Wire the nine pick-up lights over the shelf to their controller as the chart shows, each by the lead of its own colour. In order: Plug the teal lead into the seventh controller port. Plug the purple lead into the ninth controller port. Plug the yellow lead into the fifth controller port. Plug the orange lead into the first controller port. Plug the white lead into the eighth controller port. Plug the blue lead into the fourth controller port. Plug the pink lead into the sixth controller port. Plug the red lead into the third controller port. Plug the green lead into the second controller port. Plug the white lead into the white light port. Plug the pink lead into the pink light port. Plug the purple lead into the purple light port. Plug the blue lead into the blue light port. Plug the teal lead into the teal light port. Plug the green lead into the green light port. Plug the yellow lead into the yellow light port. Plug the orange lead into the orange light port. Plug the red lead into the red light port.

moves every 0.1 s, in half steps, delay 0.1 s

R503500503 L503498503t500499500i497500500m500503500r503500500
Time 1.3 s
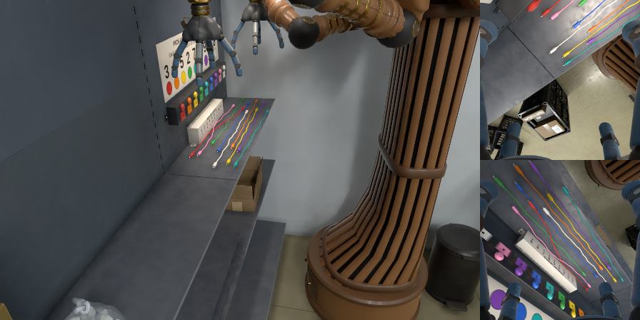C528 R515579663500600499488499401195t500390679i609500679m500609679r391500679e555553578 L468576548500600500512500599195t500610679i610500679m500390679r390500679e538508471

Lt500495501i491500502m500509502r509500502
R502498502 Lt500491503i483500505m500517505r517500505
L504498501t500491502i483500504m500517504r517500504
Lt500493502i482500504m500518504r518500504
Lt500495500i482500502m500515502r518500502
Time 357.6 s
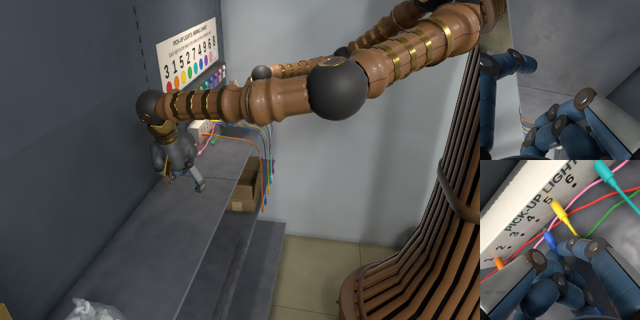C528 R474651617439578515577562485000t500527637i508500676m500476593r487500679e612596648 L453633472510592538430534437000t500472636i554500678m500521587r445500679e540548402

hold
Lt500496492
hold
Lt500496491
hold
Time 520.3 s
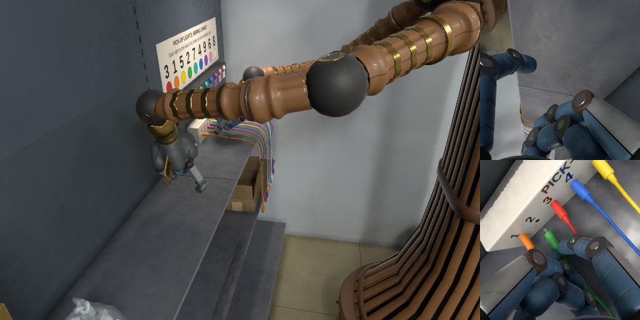C528 R469651599445582513580557480000t500527637i510500678m500476593r490499678e601597637 L453633472510592538430534437000t500470635i555500679m500525584r446500679e540546402

Lt500496491
hold
hold
Lt500497492
hold
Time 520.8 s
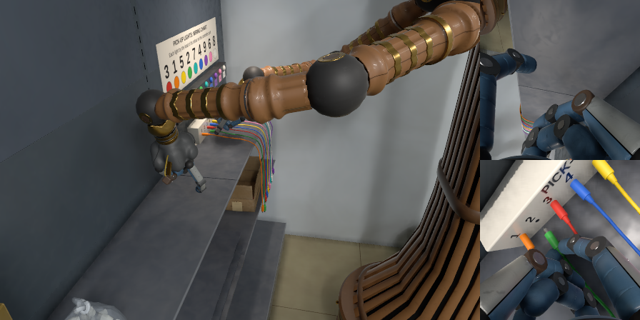C528 R469651599445582513580557480000t500527637i510500678m500476593r490499678e601597637 L453633472510592538430534437000t500470635i555500679m500525584r446500679e540546402

Lt500496491
hold
Lt500496491
R499498503 Lt500496492
R494498502502498499500
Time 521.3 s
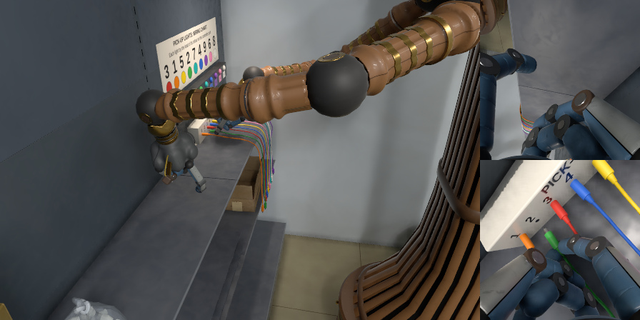C528 R469651599445582513580557480000t500527637i510500678m500475593r490499678e601597637 L453633472510592538430534437000t500470635i555500679m500525584r446500679e540546402

R492498503 Lt500496491
R493498505502498499500
R495498504
R497496503500498500500 Lt500496492
R497496503
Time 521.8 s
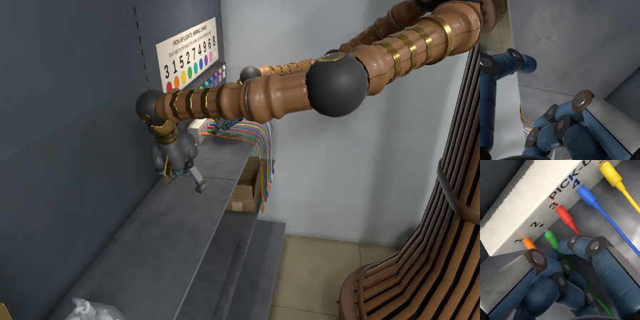C528 R466651599445582514581557482000t500527637i510500678m500476593r490499678e599596636 L453633472510592538430534437000t500470635i555500679m500525584r446500679e540546402

R497498503 Lt500496491
R498500501
R498500501
R497498503 Lt500497492
R497496503
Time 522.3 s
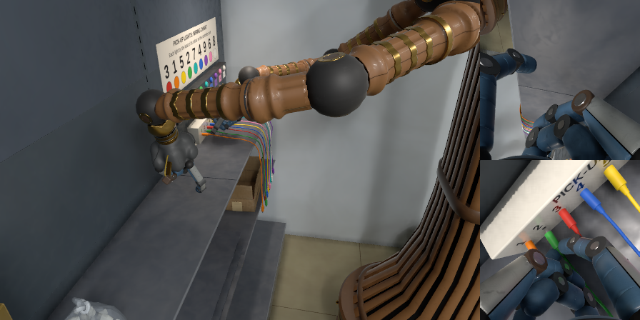C528 R464651599445583513581556483000t500527637i510500678m500476593r490500678e598595636 L453633472510592538430534437000t500470635i555500679m500525584r446500679e540546402

R495496504 Lt500496491
R493496505
Lt500496491
Lt500496492
R499500504
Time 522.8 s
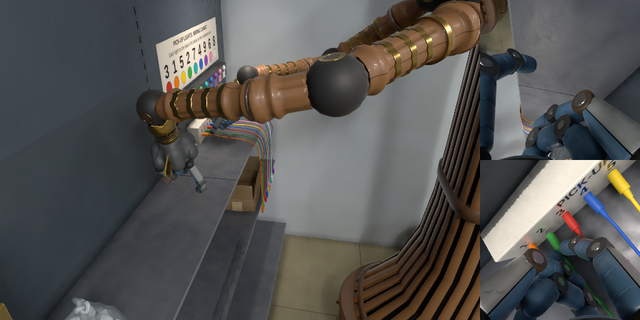C528 R463650600445583513581556483000t500527637i510503678m500476593r490501678e597594636 L453632472510592538430534437000t500470635i555500679m500525584r446500679e540546402

Lt500496491
hold
hold
Lt500497492
hold
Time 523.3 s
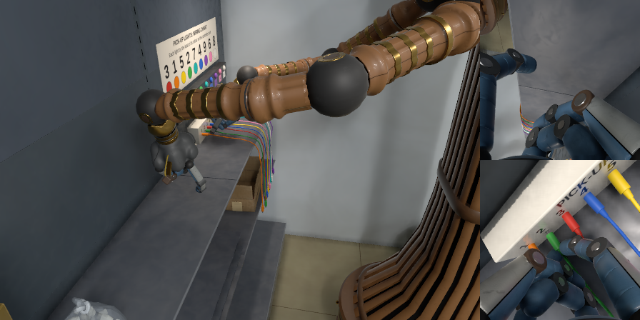C528 R463650600445583513581556483000t500527637i510503678m500476593r490502678e597594636 L453632472510592538430534437000t500469635i555500679m500525584r446500679e540546402

Lt500496491
hold
Lt500496491
Lt500496492
hold
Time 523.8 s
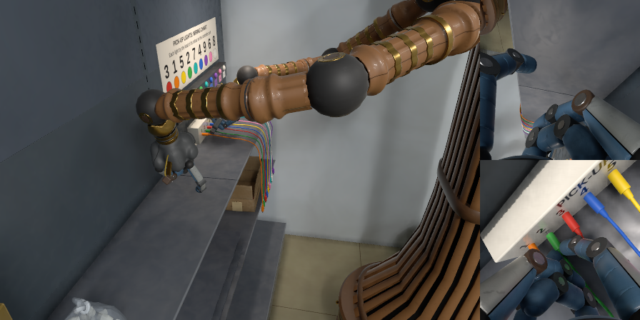C528 R463650600445583513581556483000t500527637i510503678m500476593r490502678e597594636 L453632472510592538430534437000t500470635i555500679m500525584r446500679e540546402

Lt500496491
hold
hold
Lt500497492
hold
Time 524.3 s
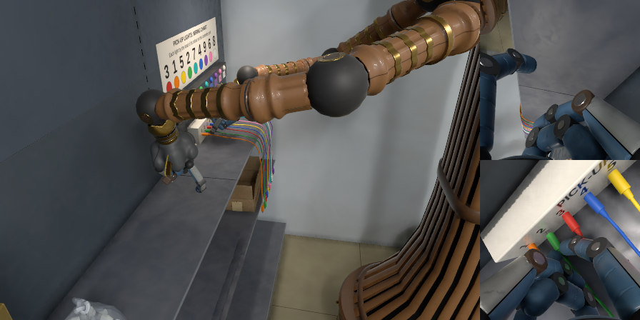C528 R463650600445583513581556483000t500527637i510503678m500476593r490502678e597594636 L453632472510592538430534437000t500469635i555500679m500525584r446500679e540546402

Lt500496491
hold
Lt500496491
Lt500496492
hold
